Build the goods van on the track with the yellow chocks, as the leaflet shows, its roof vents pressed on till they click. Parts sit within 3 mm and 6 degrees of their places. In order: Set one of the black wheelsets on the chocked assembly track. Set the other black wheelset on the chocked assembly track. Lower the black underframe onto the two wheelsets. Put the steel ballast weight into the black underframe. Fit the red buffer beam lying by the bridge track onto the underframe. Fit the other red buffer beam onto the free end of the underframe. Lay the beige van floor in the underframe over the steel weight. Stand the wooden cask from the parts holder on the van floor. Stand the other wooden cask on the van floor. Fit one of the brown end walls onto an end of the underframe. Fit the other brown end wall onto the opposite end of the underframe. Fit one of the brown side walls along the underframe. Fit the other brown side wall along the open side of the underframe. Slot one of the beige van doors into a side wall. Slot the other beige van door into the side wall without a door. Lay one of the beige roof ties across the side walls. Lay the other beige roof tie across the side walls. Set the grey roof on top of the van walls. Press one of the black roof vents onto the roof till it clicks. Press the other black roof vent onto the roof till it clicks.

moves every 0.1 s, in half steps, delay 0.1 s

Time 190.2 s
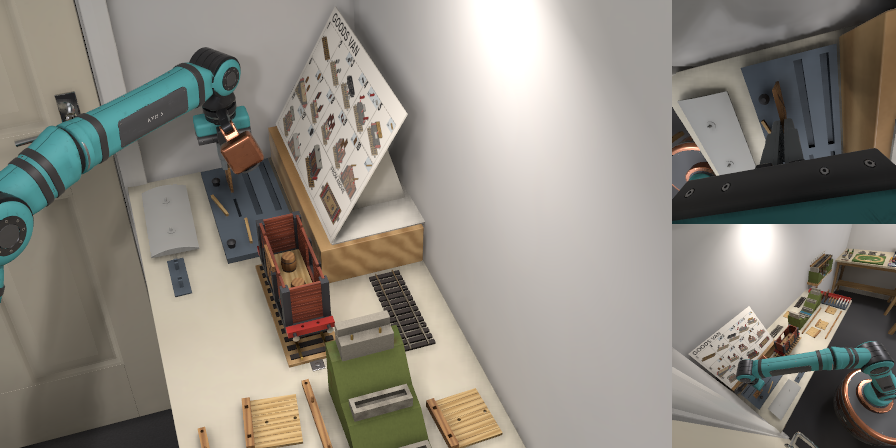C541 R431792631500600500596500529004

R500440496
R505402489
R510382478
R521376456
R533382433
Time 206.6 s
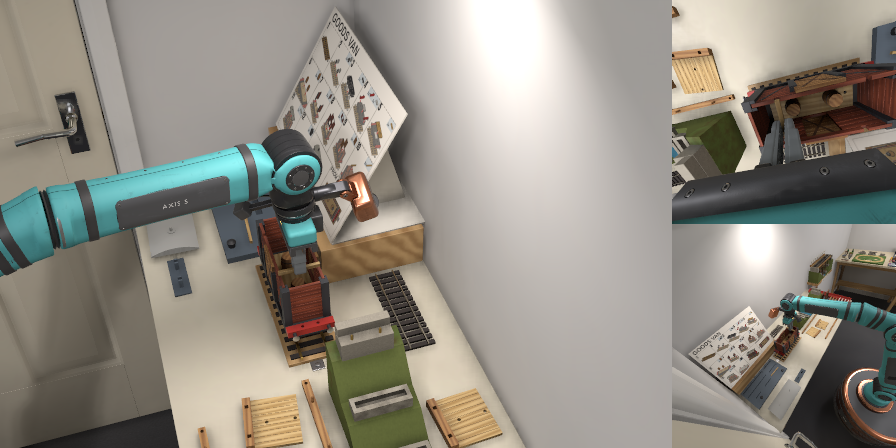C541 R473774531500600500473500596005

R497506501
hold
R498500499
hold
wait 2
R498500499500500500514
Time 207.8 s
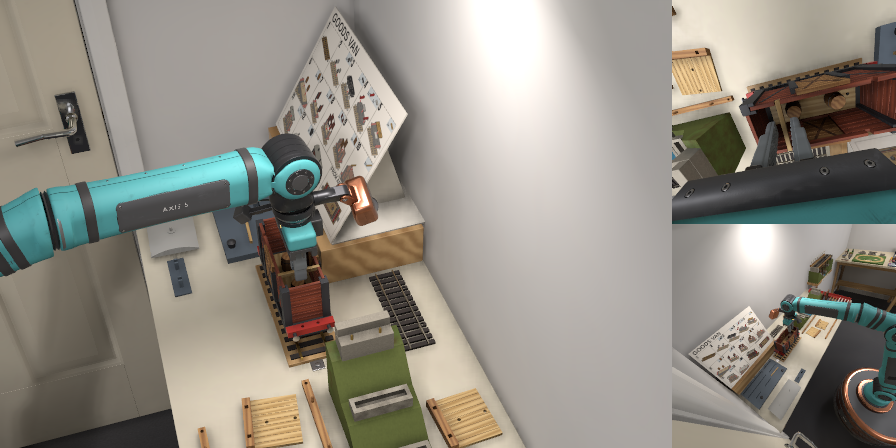C541 R473775531500600500473500596019

R492442512500492500500
R480430539500474500500
R465436573501452498500
R452466605500432500500
R443496618500422500503
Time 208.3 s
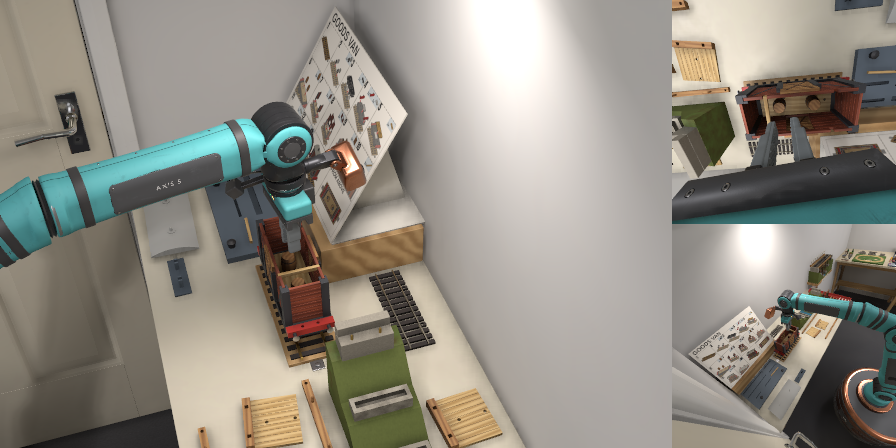C541 R468763542500600500449500586019

R442516624500418500500
R442520624500418500500
R442520624500418500500
R443524622502418501500
R444532621502420501500
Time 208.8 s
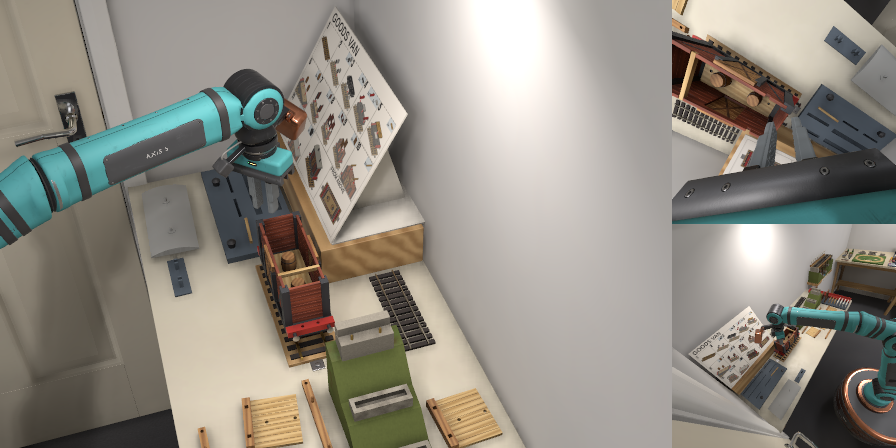C541 R455767571501600499407501537022

R446544613502424501500
R453566603502432501500
R459584586502442501500
R471600564502458501500
R477604543502470501500
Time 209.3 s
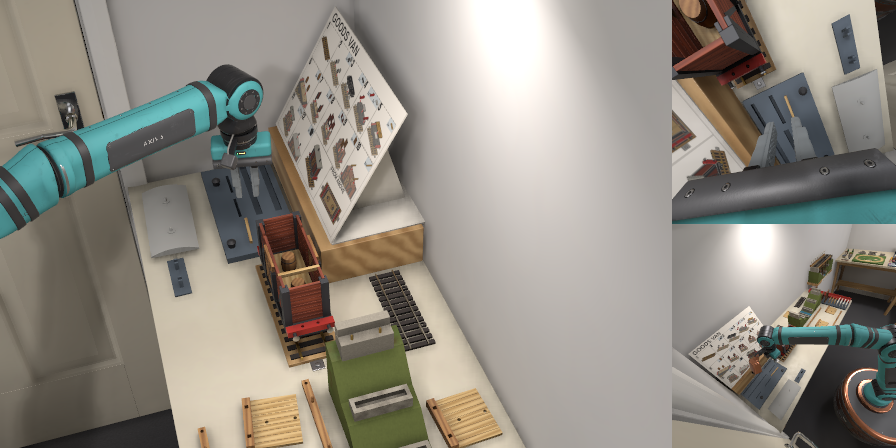C541 R444783593500600500401500486022

R489598521502484501500
R494578510
R497544501500498500500
hold
R499500497
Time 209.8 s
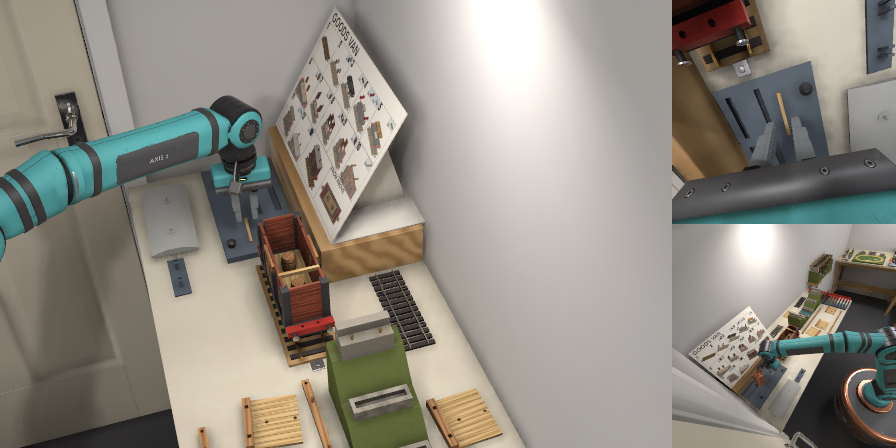C541 R443799597500600500402500478022

hold
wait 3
R500496496
hold
R500496496
hold
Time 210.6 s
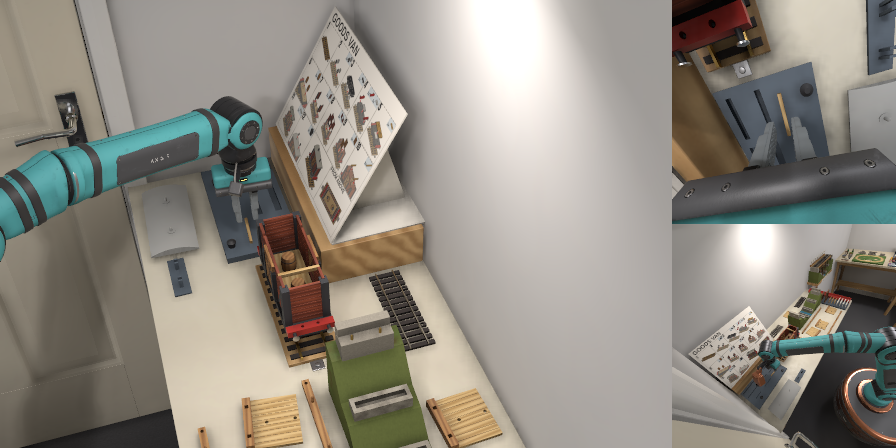C541 R443799596500600500402500478022

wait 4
R498518496
R498536496
R498546496
R499540497
R499524497
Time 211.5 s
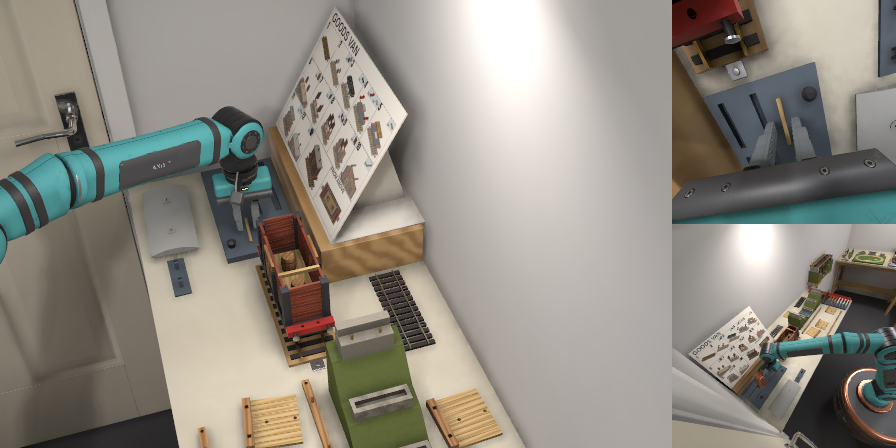C541 R443806596500600500402500478022

hold
hold
R498496499
R498496499503502499478
hold
hold
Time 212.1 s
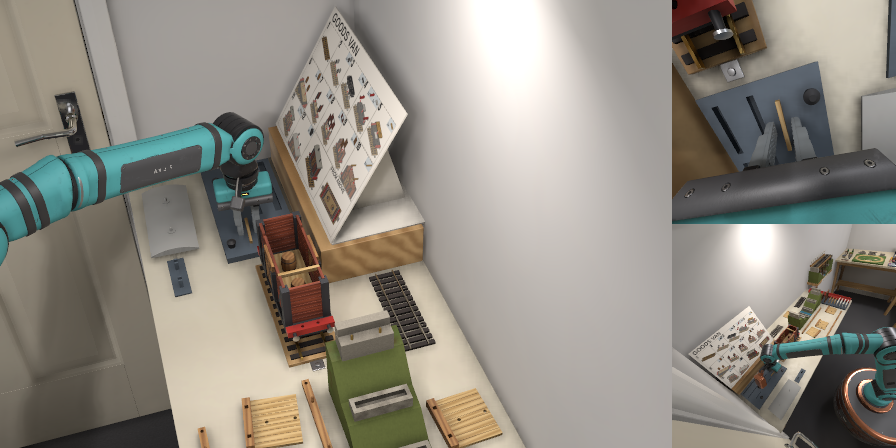C541 R443808596500600500402500479006

hold
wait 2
R499472497
R499442497500498500500
R502406494500494500500
R506384487500488500500
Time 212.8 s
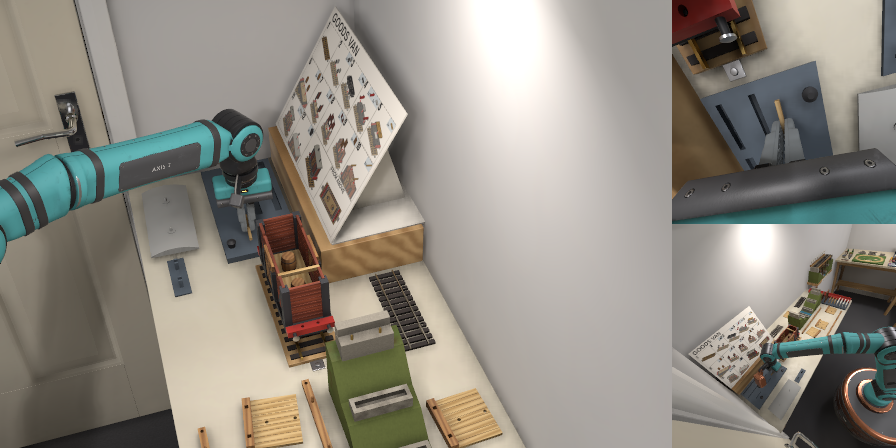C541 R443802596500600501402500478005

R513372473500472500500
R520374458500454500500
R531390441500434500500
R538410429498420499500
R543432423498412499500
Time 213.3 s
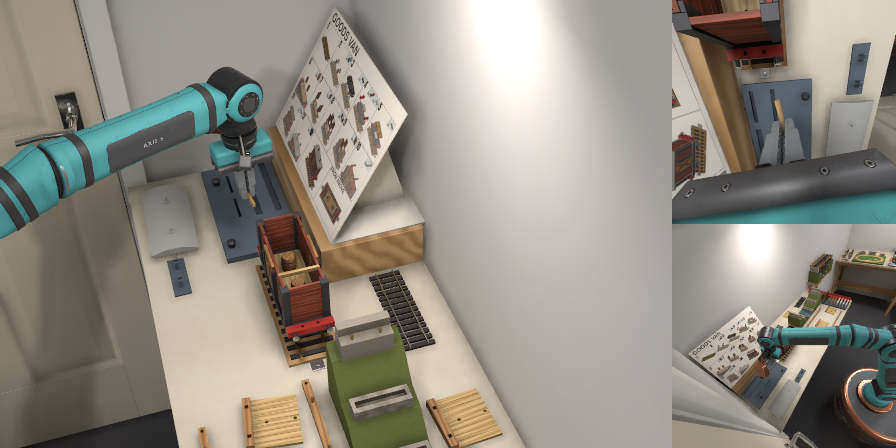C541 R447775588500600501415501447005

R544448421498408499500
R544464421497408501500
R544472421497408501500
R544480421498408499500
R543484423500410500500
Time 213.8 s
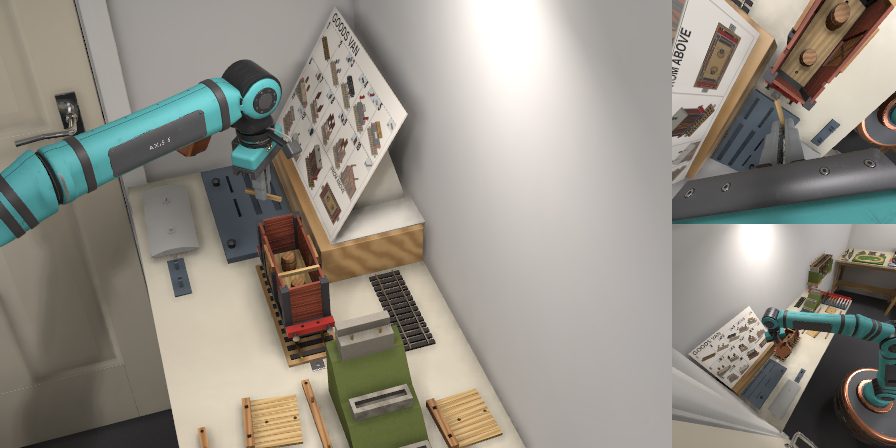C541 R457766571500600500472500404005

R539496428500418500500
R532510440498430499500
R519528463498454499500
R507538481
R500528496
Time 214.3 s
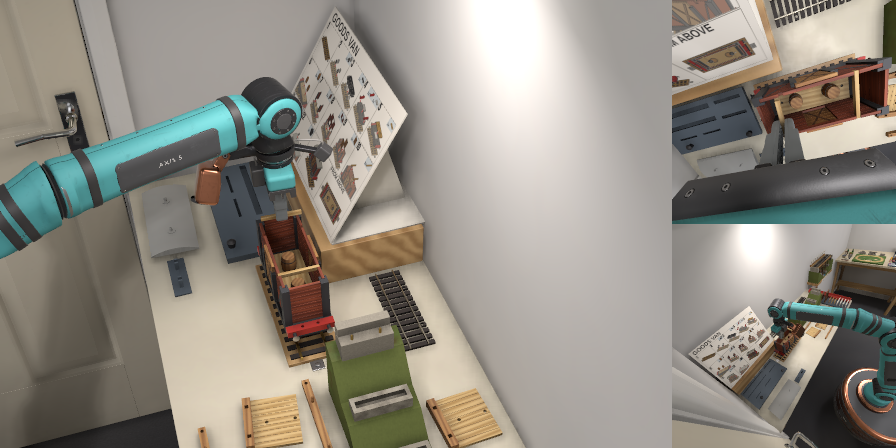C541 R465768557500600500526501404005

R498514499
hold
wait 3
R497498501
hold
hold
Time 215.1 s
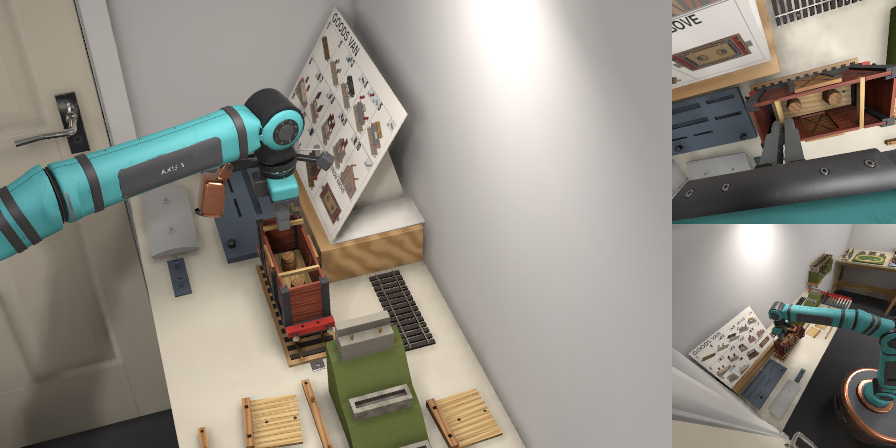C541 R465771557500600500527500404005

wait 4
R498498499
R497502498
R497506498
R497510498
R498510499
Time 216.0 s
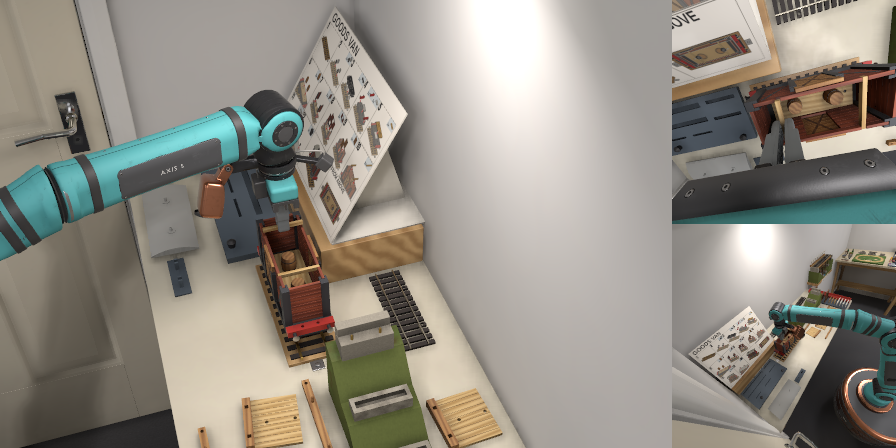C541 R465772557500600500527500404005

R498510499
R498508499
R498508499
R498508499501498498500
hold
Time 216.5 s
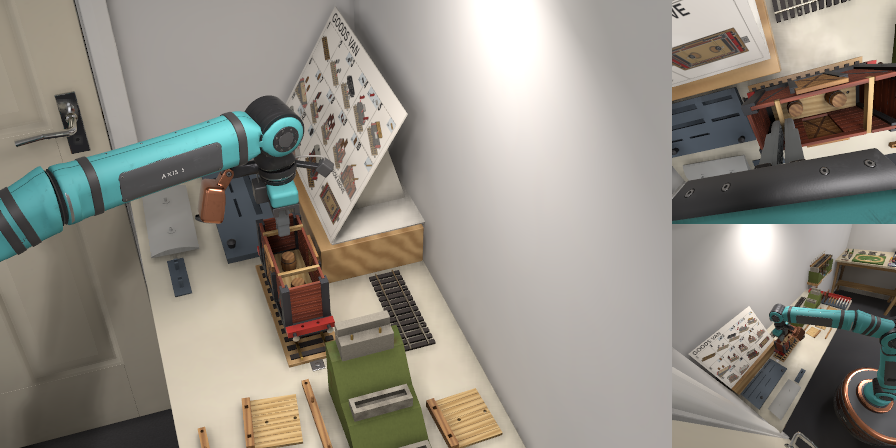C541 R465775557500600500527500404005

hold
hold
hold
R498498499500500500514
hold
hold
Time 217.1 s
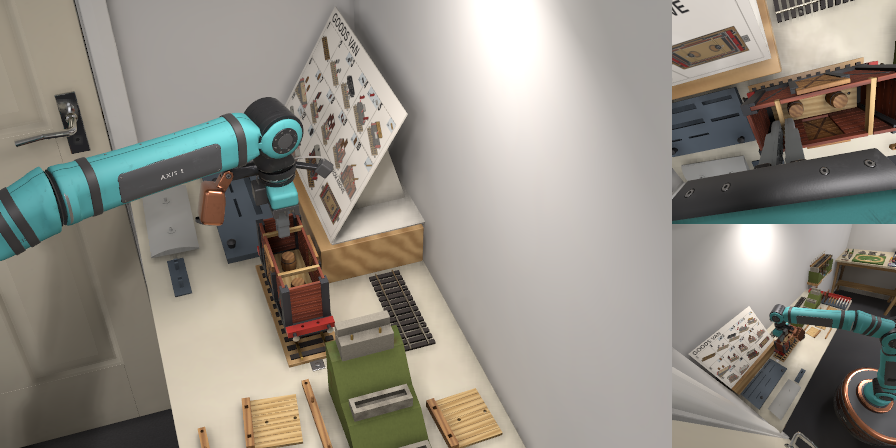C541 R465775557500600500527500404019

hold
R497484501500502500500
R493462503500504500500
R473454516500520500500
R441466536500542500500
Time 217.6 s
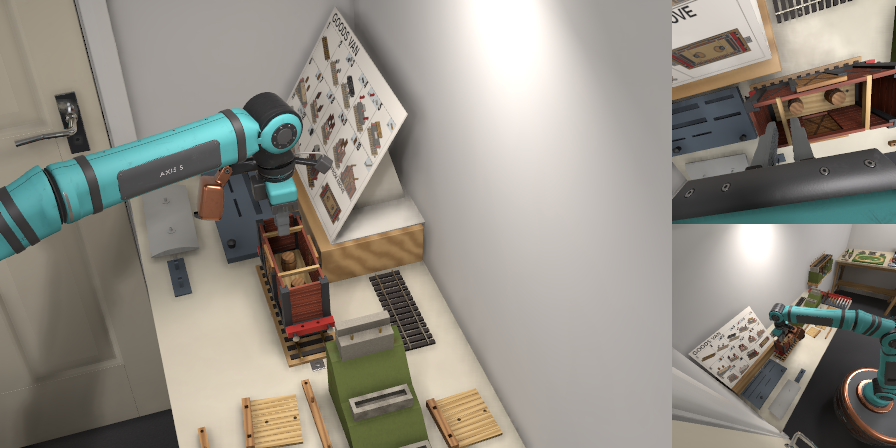C541 R464770558500600500524500403019

R410490554500564500500
R396508566500574500500
R392518568500578500540
R392520571502578501540
R392522568502578501540
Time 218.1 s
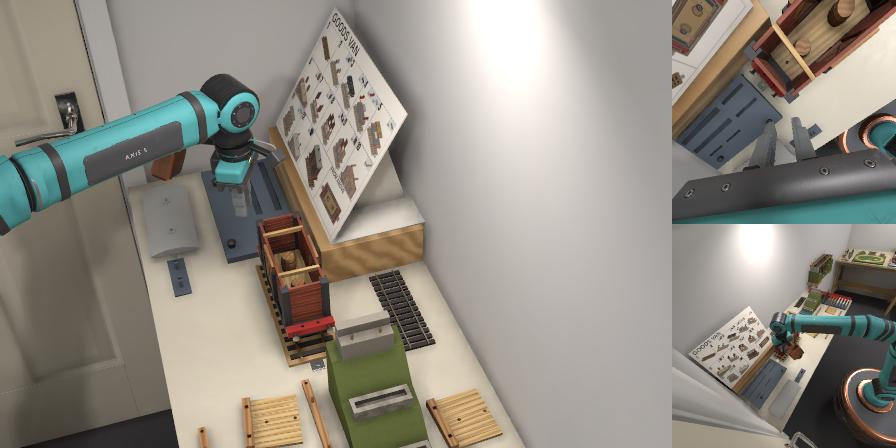C541 R441772573500600499468500405044

R392520568502578501540
R391522570502578501540
R391522570502578501527
R393530567502576501500
R400542564502572501500
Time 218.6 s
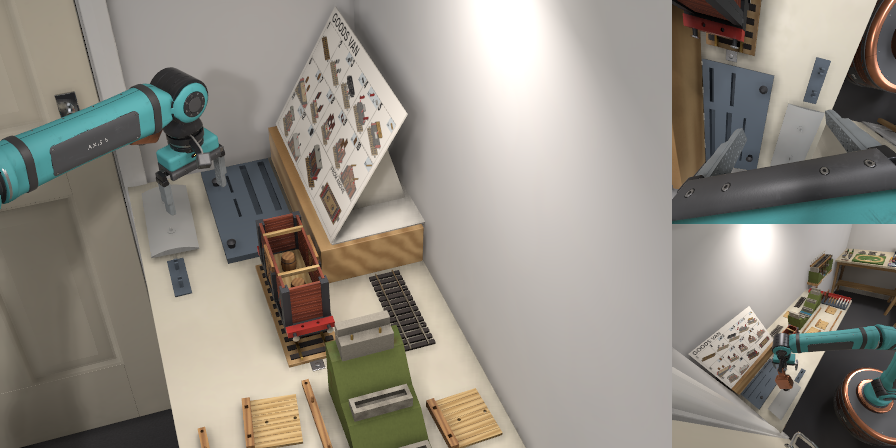C541 R417777589500600499418500442110

R414562556502562501500
R432582542502548501500
R455588526502532501500
R475582513503518499500
R490556505
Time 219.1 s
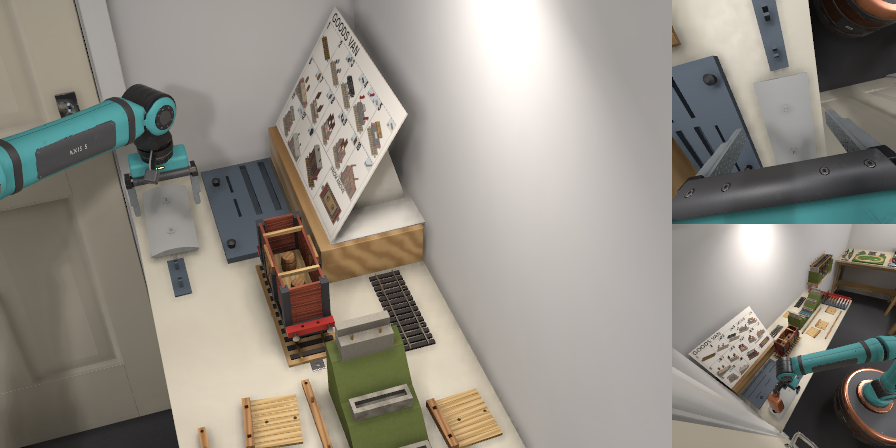C541 R402795598500600500403500475110

R496528500
R498506499
hold
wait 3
R500496496
hold
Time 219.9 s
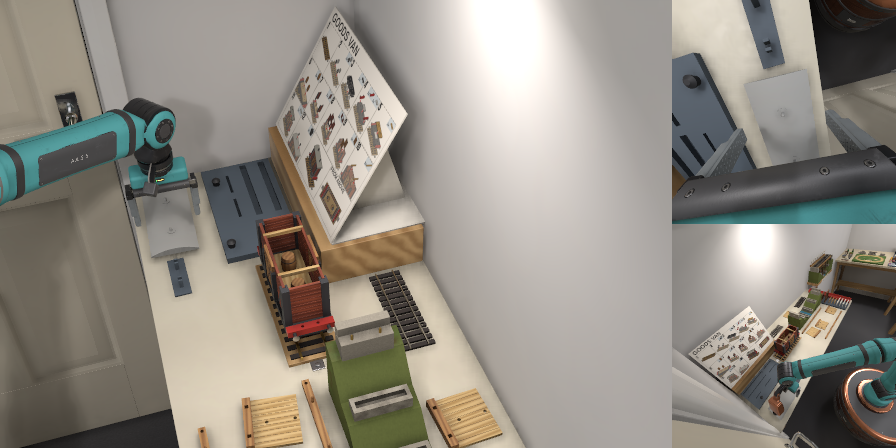C541 R402799598500600500403500475110

hold
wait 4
R501514498
R500532500499500502500
R500548500
R500550500
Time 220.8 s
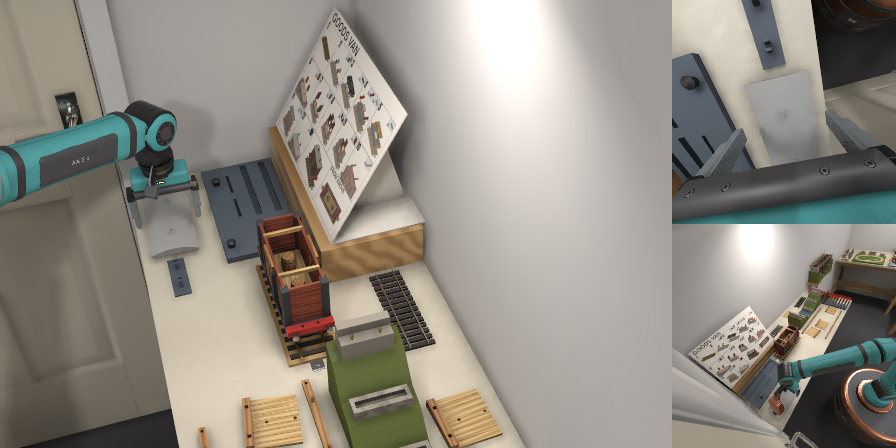C541 R402803598500600500403500475110

R499544497
R499536497
R499520497
hold
hold
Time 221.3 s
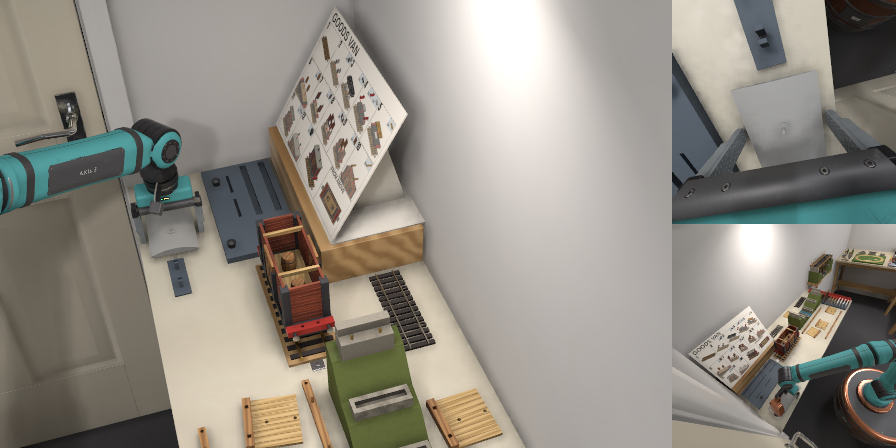C541 R402812599499600500403499475110

R499496497501500498483
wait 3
R499498497500500500494
hold
hold
R498470499
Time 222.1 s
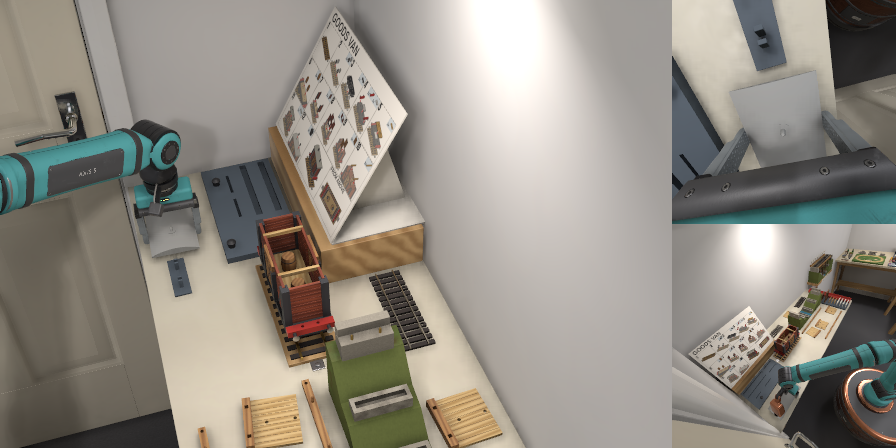C541 R402812598500600500403500475098

R501438498
R503396495
R510374488
R525364473
R541370458
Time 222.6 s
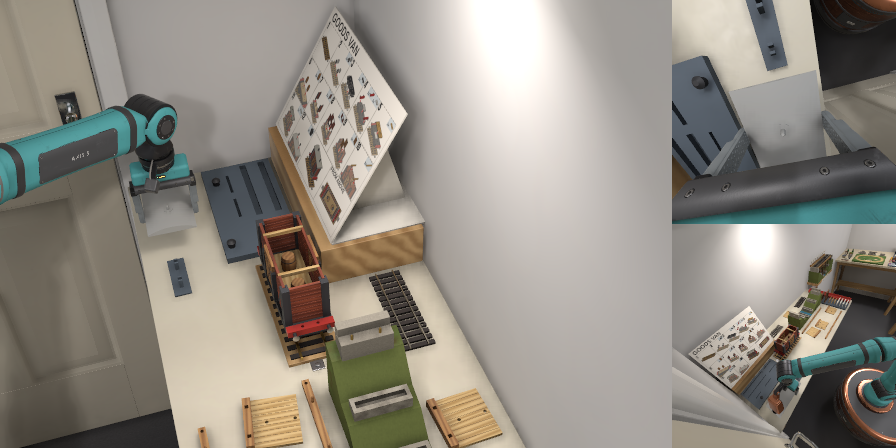C541 R404790597500600500403500475097

R561388439
R576410426
R590434413500498500500
R597454405
R602470401
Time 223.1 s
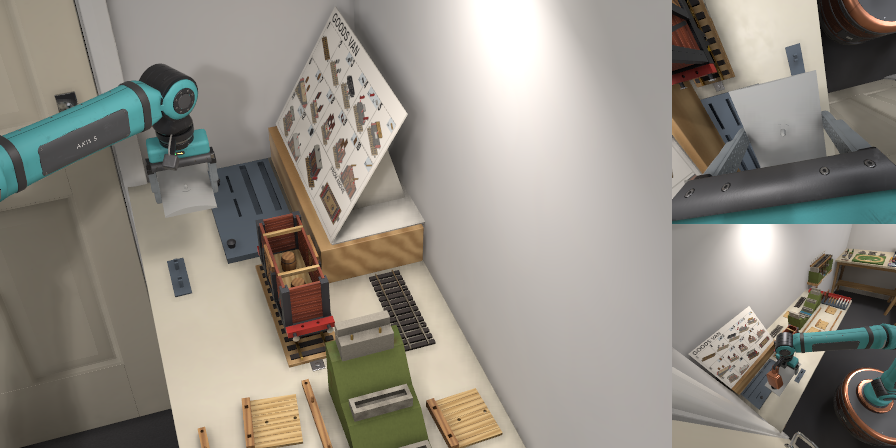C541 R422771580499600500403500474097

R603478400
R603482400498498499500
R603482400
R604482401
R604482401500498500500
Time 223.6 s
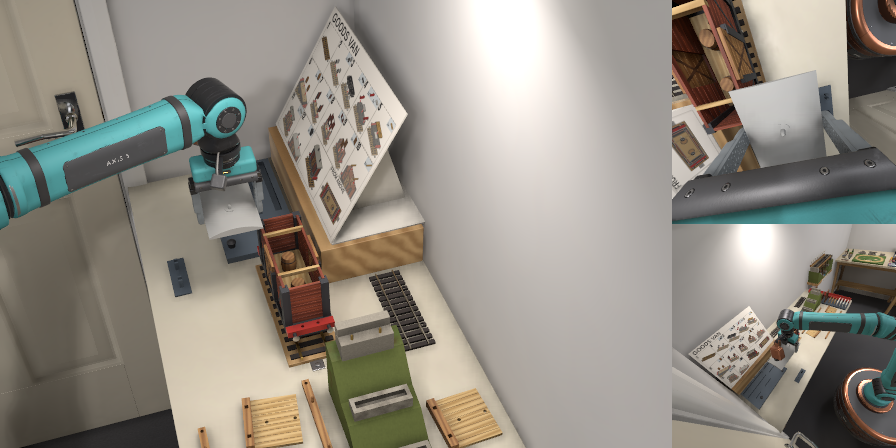C541 R446767558499600500404499473097

R603482400
R602484401
R596492407
R586506418499498497500
R557524444
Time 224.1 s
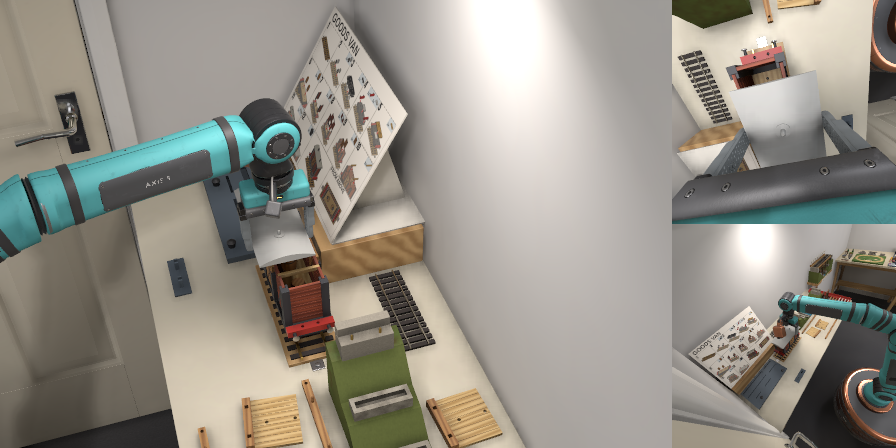C541 R468765536499600501404499472097

R527538472
R504532493
R497514501
R497500501500500500500
hold
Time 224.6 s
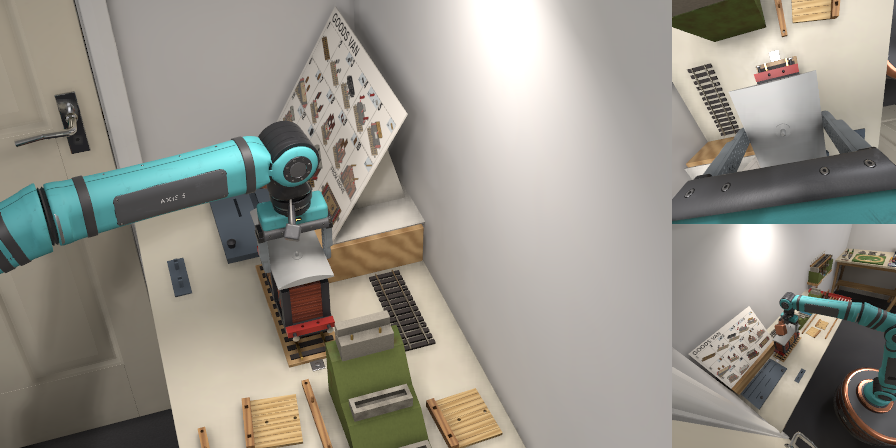C541 R472770533500600500404500472097

hold
hold
hold
R497496501
R496498502
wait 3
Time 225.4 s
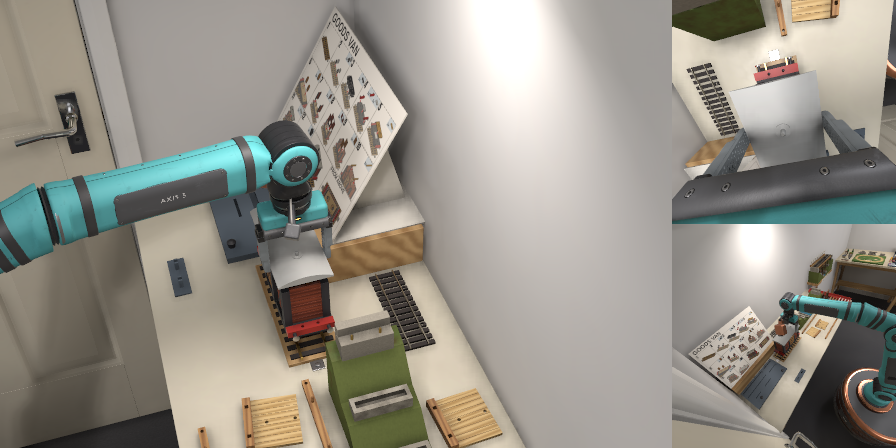C541 R472771533500600500404500472097

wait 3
R498498499
R498502499
R497506501
R497508501
R497508501
R498508499
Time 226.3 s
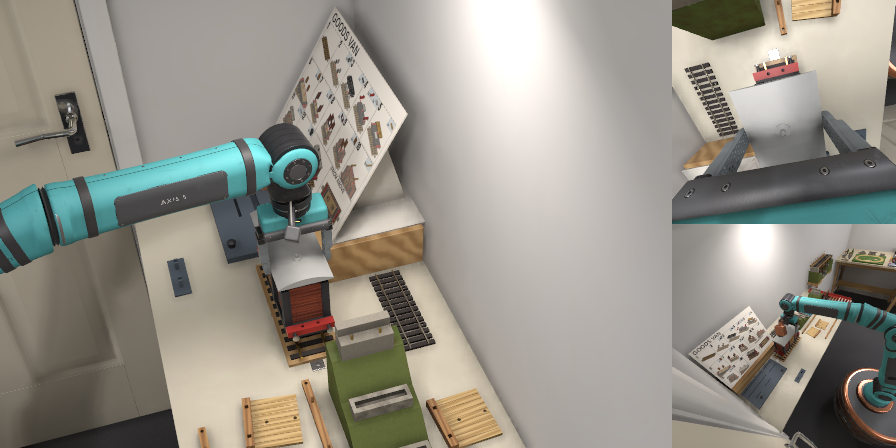C541 R472772533500600500404500472097

R498508499
R498508499
R497506501
hold
hold
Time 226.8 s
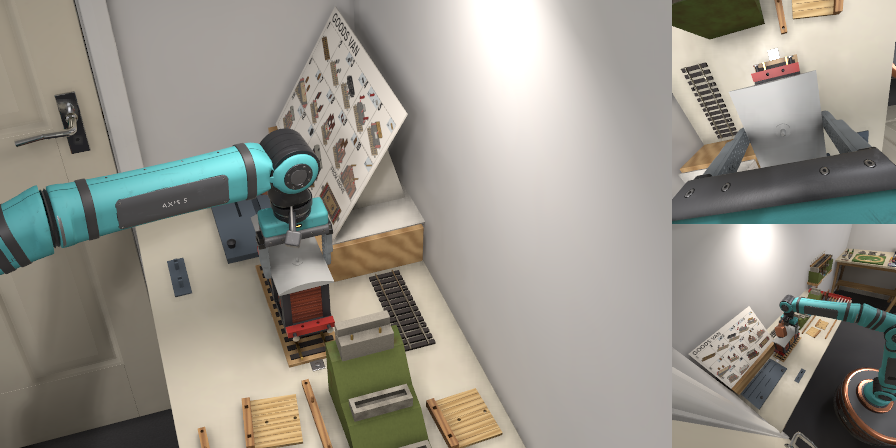C541 R472775533500600500404500472097

R498498499
hold
hold
hold
R498496499500500500511
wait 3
